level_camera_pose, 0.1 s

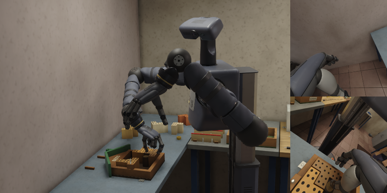R 10 704 1742, 1 100 5, 95 0 -30, 43, tips 15 16 124, 23 75 126, 6 75 126, -10 42 58, -22 40 53. L -10 370 1145, 0 100 0, 100 0 6, 96, tips 15 12 123, 21 -106 124, 4 -106 125, -13 -107 122, -28 -104 102. Base. Camera 797, -1 24 97, 100 4 0
R502676685501600505595500470043t500500500i500500500m500500500r500500500l500500500 L497593536500600500600500506096t500500500i500500500m500500500r500500500l500500500 B500500500

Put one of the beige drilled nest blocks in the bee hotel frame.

R503675686501600505595500470045i500501500m500502500r500499505l501499504
